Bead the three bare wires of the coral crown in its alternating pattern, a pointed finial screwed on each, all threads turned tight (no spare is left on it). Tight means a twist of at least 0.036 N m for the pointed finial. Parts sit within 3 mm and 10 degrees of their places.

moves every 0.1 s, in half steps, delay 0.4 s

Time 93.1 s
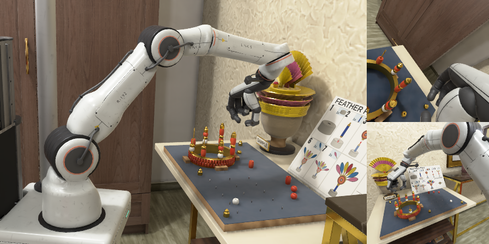C515 R564598606512599508443501582012t524543655i525591656m509562606r486557593l469556584e488523526

R498516496
hold
hold
hold
hold
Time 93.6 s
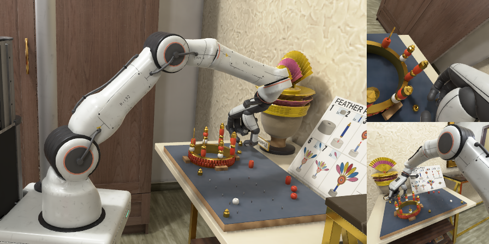C515 R564615606512599508443500582012t524543655i525591656m509562606r486557593l469556584e492527528

hold
hold
R496496499
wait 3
R496506495
R491516491
R490522490
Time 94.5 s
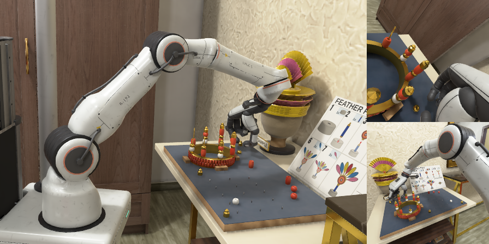C515 R564615607512599508443501582012t524543655i525591656m509562606r486557593l469556584e491527528

R490522493500500500500
R494520495
R497516498
R497508498
hold
hold
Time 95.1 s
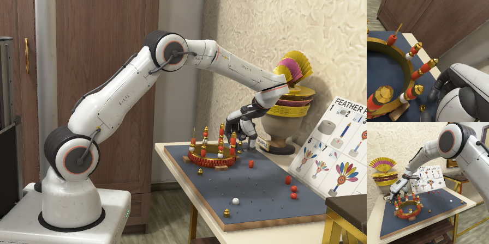C515 R563620605512599508443500582012t524543655i525591656m509562606r486557593l469556584e491526528

Rt500504500i500498500
Rt500506500i500495500
hold
Rt500503500i500495500
Rt500502500i500495500
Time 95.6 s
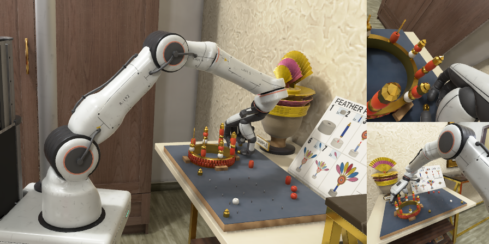C515 R562622605512599508443501582011t524543655i525590656m509562606r486557593l469556584e491527528

Rt500502500i501495500
Rt500503500i501495500
Rt500504500i501495500
Rt500500499i500499499
Rt500502498i500498498m500500497r500500498l501500498
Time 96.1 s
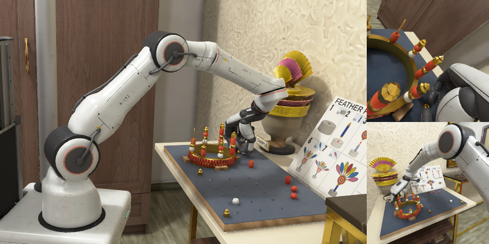C515 R562622605512599508443501582002t524549655i525584657m509562606r486557593l469556584e491527528

R500500497i500497498m500499495r500500496l501501496
Rt501504499r500500496
Ri501496499m500500495r500500496l501501496
Rm500500495r500501496l501501497
Rr500501496l501501497
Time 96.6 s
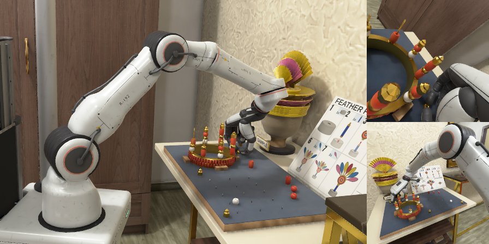C515 R562622605512599508443501582000t524550654i526581656m509562604r486557592l470556583e491527528

Rt500503498m500500496r500501496l500501497
R497498498m500500496r500501496l500501497
R498496499
R498486499m500501497r500502498l500500498
R498476499
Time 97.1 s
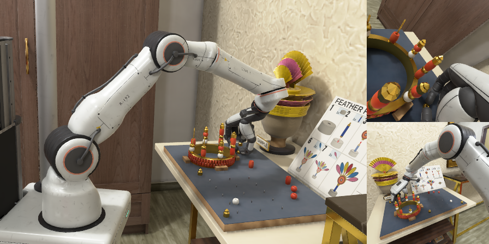C515 R562622605512599508443501582000t525550655i526581657m509562596r486558585l470558577e491527528

R498460499t500503499i500497499m500501500
R498444499i500498499m500500502r500500501l501499502
R498424499m500500503r500500502
R497408498m500500503r500499503l501499503
R490402497m500500503
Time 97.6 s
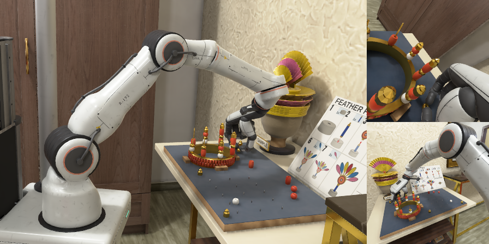C515 R562617605512599508443501582000t524550654i526580657m509563592r486560582l469558574e490526527

R477404494
R452424485499506502500
R426450479499512502500t501503499i501496498
R409482476500514500500m500500499r499501499l500500499
R403506474500514500500t501504499m500500498r499501498l500501499
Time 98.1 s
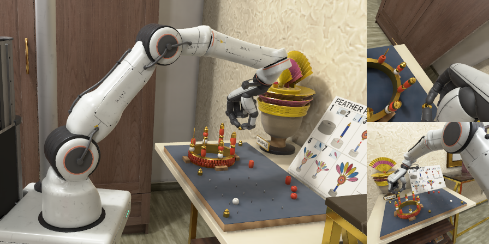C515 R561597605513599508443501582000t524551654i526581657m509562596r486559585l470557577e487522526

R402518471500514500500i500496498m500501497r499501497l500501498
R405520471500514500500m500501497
R414518475499510502500l501501498
R428516477500508503500r500501499
R449510485500506503500
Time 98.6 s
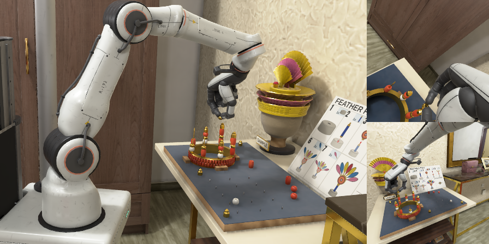C515 R537590598514599506454501589000t524550655i526580657m509563594r485559584l469558576e462507514

R467506488500504500500
R485502494500502500500
hold
Rt500503498l500499500
Rt500503499i500497499m500499502r500499502l501499502
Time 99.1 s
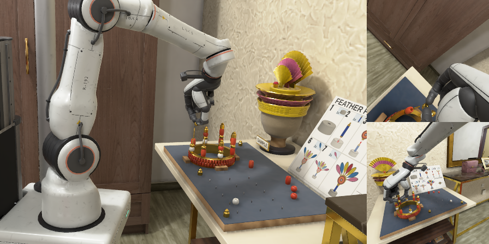C515 R521594594514599505461501592000t524550655i526580657m509563592r486560582l469559574e447502505

R498500499m500499503
R500506500r500499503l501499502
R500512500500500503500m500500502l501499502
R500516500
R500518497500500500500
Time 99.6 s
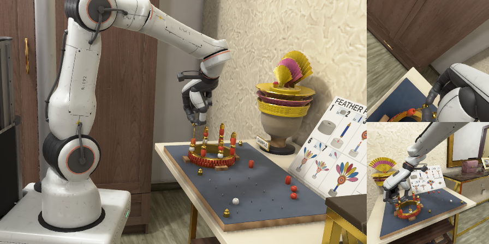C515 R520595594514599505462501592000t524550655i526580657m509563593r486560583l469558575e447502505

R500528497
R498536499
R498536499
R500528497t500502499i500498499m500500501
R500516497t500501500i500499500
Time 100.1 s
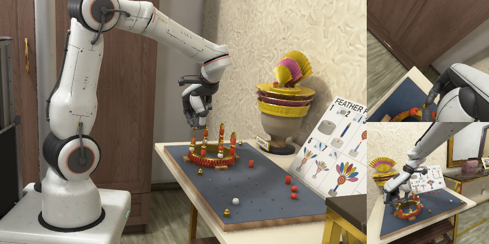C515 R520600594513599505462500592000t524551655i526580657m509562596r486559585l470557578e449503506

Rt500499500i500501500m500500499l500501500
Rt500498500i500502500m500500499l500501500
Rt500497500i500503500l500499500
Rt500494500i499507500m500500503r500500503l500499502
Rt500496499r500498504
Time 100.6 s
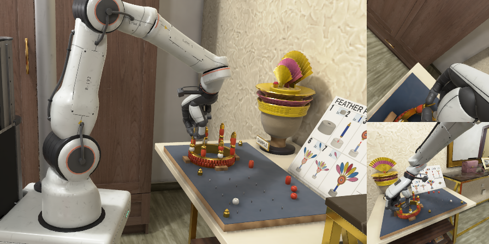C515 R520607594513599505462500592000t524551655i526581657m509562596r486559585l470557578e451503507

Ri499504499m499500508r500498506l500501504
Rm499500507l501500502
Rm500499505r500500503l501500502
Rm500500503r500500502l501500502
Ri500499500l500500502
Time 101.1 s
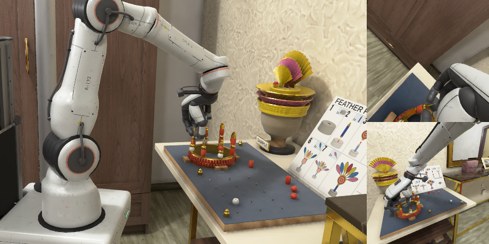C515 R520606594513599505462500592009t524545654i525588657m509562599r486557590l469557580e451503507

hold
Rl501499501
Rl501499501
R498496499
R498486499
R498470499t501498501i500502500
R500444497
R502424497t500498500
R506408492
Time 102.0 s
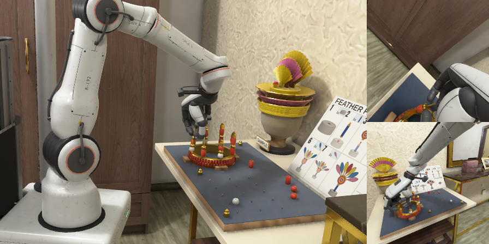C515 R520606594513599505462500592009t524545654i525589657m509561605r486557594l470556584e451503507

R513408485
R529432474500508500500
R543466462498518499500
R555498448498526496500
R565516441498530496500
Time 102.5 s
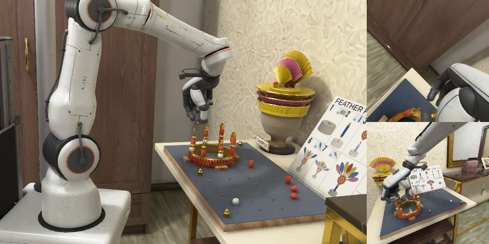C515 R521588593513599506462500592012t524543655i525590657m509562606r486557594l470556584e446502504

R571526436499530494500
R575530431499532494500
R575530431499532494500
R575530431497530493500
R578530430497530493500
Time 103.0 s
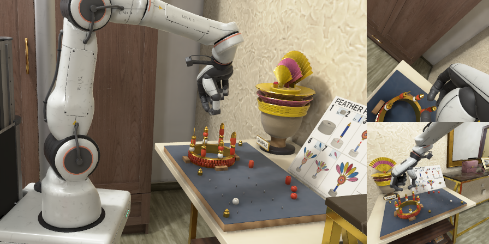C515 R535583581516599502481501598012t524542654i525590657m509562606r486557594l470556584e445502502

R578530430497532493500
R578530430497532493500
R575530431499532492500
R575530431499530492500
R578530430497530493500
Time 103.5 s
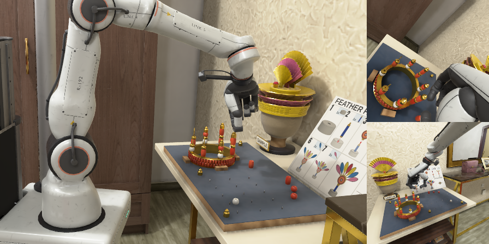C515 R556591562519598497510502600012t524542654i525590657m509562606r486557594l470556584e450502501

R578530430496530492500
R574530432496530492500
R571528436497530493500
R564528443497528493500
R550534455497520493500
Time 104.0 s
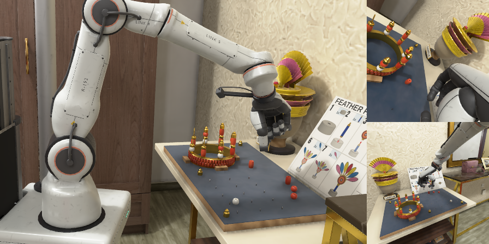C515 R576599543521597490537502593012t524542654i525590657m509562606r486557594l470556584e459504501

R530540472499512494500
R513540485
R502534494498502496500
R496520499
hold
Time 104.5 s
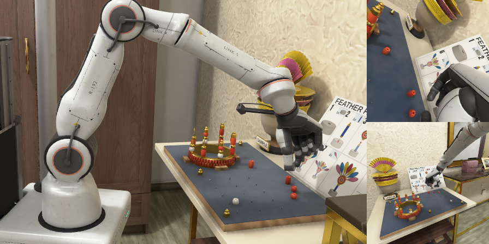C515 R593608528521596484558501582012t524542654i525590657m509562606r486557594l470556584e469507500

hold
hold
R496508502
R492518504
R492524504
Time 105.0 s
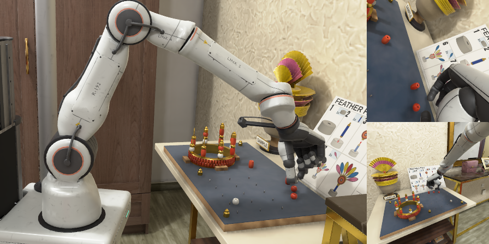C515 R594614527522596483559500581012t524542654i525590657m509562606r486557594l470556584e470508500

R493524503
R494522501
R496516499
R497508498
hold
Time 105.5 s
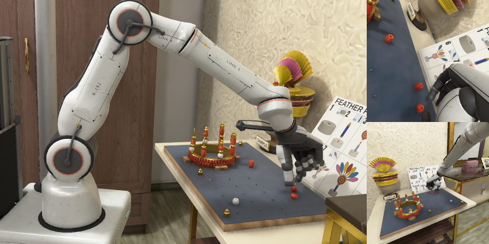C515 R593618528522596483559501581012t524542654i525590657m509562606r486557594l470556584e471508501

R498498499
Rt500504500i500497500
Rt500506500i500495500
Ri500495500
Ri501494500
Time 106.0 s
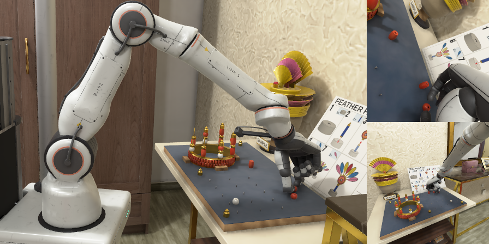C515 R593622528523596483559500581012t524542654i525590657m509562606r486557594l470556584e472509501

Rt500502500i501494499
Rt500502500i501494499
Rt500498500i500499499
Rt500501498i500498498m500500498r500501498l500500499
Rt501502498i500497498m500499495r500500496l501500496
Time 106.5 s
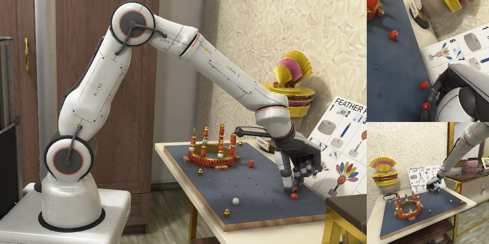C515 R593622529523596483559500581003t524548655i526584657m509562605r486557594l470556584e472509501

Rt501504499i501496499r500500496
Rm500500495r500500496l501501496
Rm500500495r500500496l501501496
Ri500497499r500501496
Rm500500496r500501496l500501497
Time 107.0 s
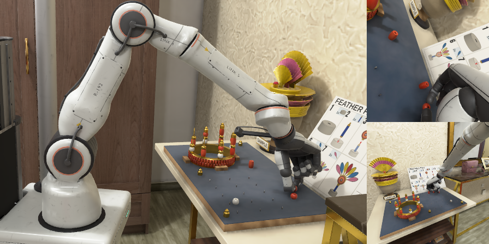C515 R593621529523596483559500581002t524548654i526582656m509561602r486557591l470556582e472509501

R498498499m500501496r500501497l500501497
R498494499
R498486499m500501497r499502498l500501498
R498476499
R497460500
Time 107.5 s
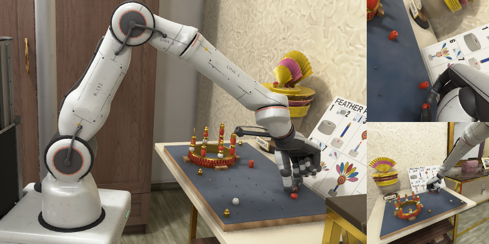C515 R593621529522596483559501581002t524548655i526581656m509561594r486558584l470558576e472509501

R492446504
R475450514500492500500
R457462526500484500500
R440470538500478500500
R423472548502472501500
